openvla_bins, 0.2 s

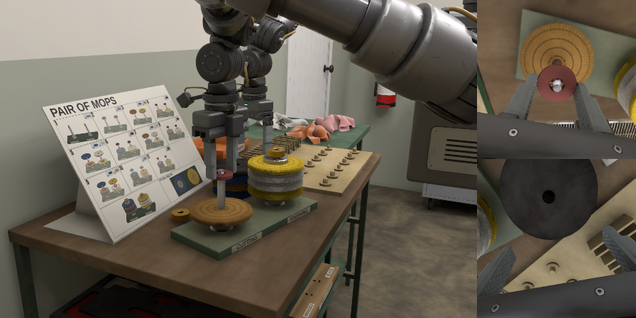R 39 -40 1138, 0 96 28, -54 -23 81, 110. L -34 21 851, -1 96 28, 67 -20 72, 47. Camera 405, 0 -96 -28

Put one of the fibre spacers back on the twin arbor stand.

128 128 128 128 128 128 255 128 133 129 129 128 128 85
